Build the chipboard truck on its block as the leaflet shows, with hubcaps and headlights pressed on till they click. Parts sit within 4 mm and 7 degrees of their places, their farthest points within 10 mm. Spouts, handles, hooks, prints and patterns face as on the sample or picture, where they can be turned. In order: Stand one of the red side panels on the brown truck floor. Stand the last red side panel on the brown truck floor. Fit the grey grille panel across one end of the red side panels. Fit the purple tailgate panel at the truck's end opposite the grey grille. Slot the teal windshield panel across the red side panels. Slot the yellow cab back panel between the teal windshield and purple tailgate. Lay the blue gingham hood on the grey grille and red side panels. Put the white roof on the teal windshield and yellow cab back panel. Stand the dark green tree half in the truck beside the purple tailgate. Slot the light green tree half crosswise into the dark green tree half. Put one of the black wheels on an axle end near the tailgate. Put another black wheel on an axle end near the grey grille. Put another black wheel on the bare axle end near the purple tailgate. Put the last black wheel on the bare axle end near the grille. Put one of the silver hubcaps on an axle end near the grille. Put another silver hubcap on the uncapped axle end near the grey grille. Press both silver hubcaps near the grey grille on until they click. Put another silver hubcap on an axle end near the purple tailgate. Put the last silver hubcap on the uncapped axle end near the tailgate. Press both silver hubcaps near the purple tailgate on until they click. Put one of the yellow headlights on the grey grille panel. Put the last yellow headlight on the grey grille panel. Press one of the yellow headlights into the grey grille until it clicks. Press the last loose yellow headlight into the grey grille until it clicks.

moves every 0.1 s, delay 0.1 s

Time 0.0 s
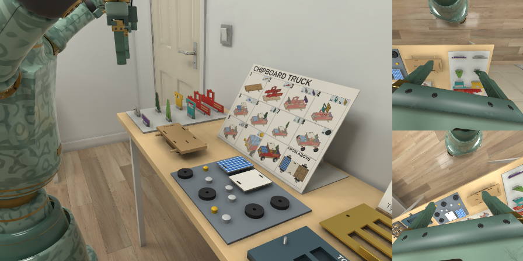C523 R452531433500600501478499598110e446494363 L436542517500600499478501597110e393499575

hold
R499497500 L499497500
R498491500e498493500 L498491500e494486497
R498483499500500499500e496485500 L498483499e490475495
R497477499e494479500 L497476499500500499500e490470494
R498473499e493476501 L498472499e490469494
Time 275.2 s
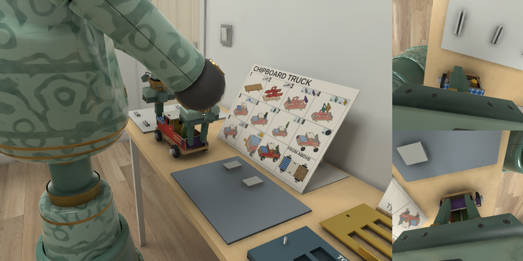C523 R499599456490597520411500454034e500533375 L465600505496600505587501549000e408515533

R498499502 L501500496
R497499503 L502499495
R496498504 L502499494
R494497506 L503499492
R493497508 L504499490
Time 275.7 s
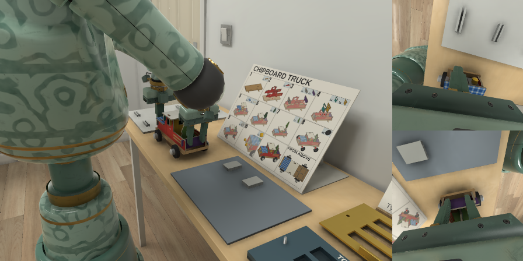C523 R499598457491598519411500454034e499532375 L465600504496600507587501549000e409516533

hold
R493497508
hold
hold
R494498506 L503499494
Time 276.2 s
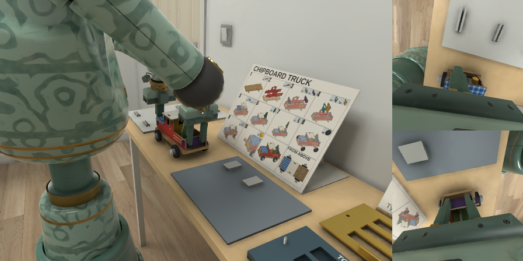C523 R499598457492598517411501454034e499532377 L465600504495600508587501549000e410517532

R496499504 L502499496
R498500502 L501499499
R500500500 L500500501
R501500497 L498500504
R503500494 L496498507
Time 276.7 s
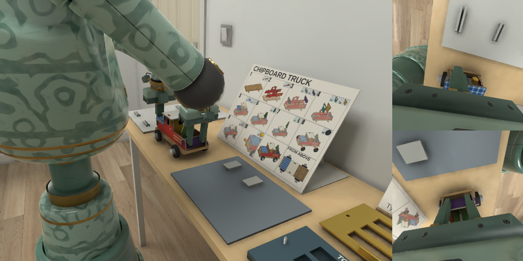C523 R499599457490598519411500454034e499532375 L465600504496600506587501549000e409516533

L496491509
L500484511
L516485515
L530492516
L526502510
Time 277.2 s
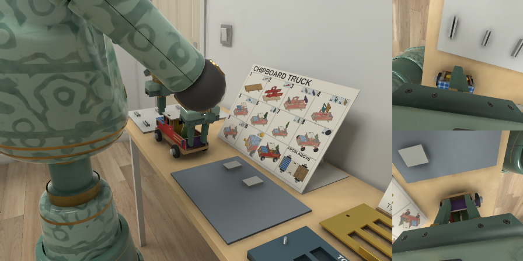C523 R499599455490598520411500454034e500533374 L469595510497600505587500549000e408512535

L512510504
L502510501
L499506500
L500503500
hold
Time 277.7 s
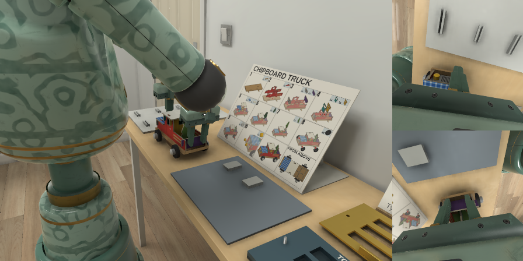C523 R499599456490598520411500454034e500533374 L474599512496600505587501549000e413516533

hold
hold
hold
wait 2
R499500502 L501501495500499500500
R498500504500499501500 L503503491500498499500
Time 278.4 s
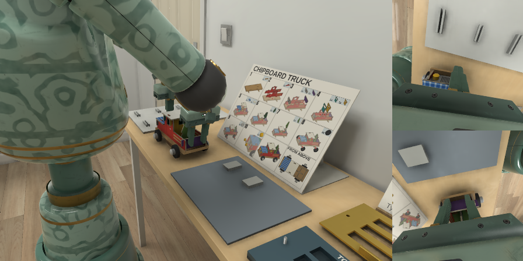C523 R500599456490598520411500454034e500533374 L474599512496600505587501549000e413516533

R498499504 L503502492
R498499503 L502501495
R497499503 L502500496
R496498504 L502499495
R494497506501500500500 L503499493
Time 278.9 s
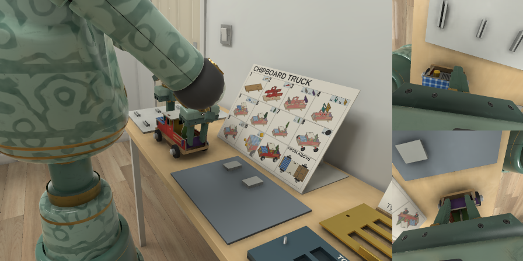C523 R499599457489598519411499454034e499532376 L475600509497600506586500550000e414518532

R493497507 L504499491
R493497508
hold
hold
hold
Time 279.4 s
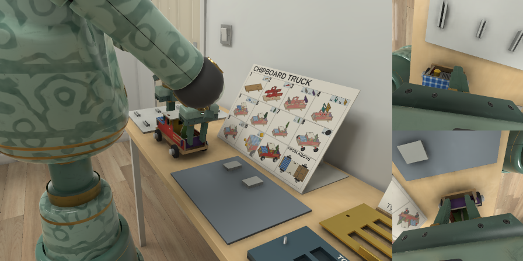C523 R499599457491598518411500454034e499532377 L475600509496600508586500550000e415519531

R491497509 L504500489
R490496510 L505500487
R488496512 L506500485
R487495514 L506500483
L506500483
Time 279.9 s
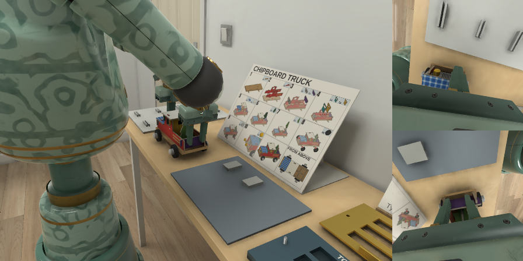C523 R499599457492598516411500455034e499532377 L476600509495599509586499551000e416519531

hold
hold
R491496511 L504500487
R494497507 L502500491
R497499504 L500500495
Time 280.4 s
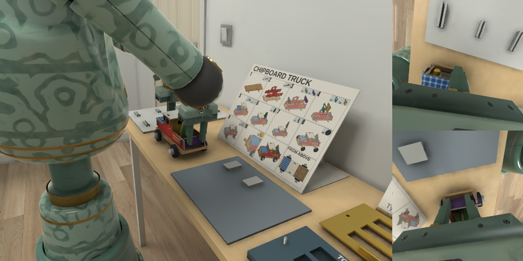C523 R499599457492598516411500455034e499532378 L476600509495599509586499551000e416519531

R499500500 L498500500
R501500496 L497500503
R504499493 L495498507
R506490488 L493488511
R507478485500500500518 L492477514500500500535
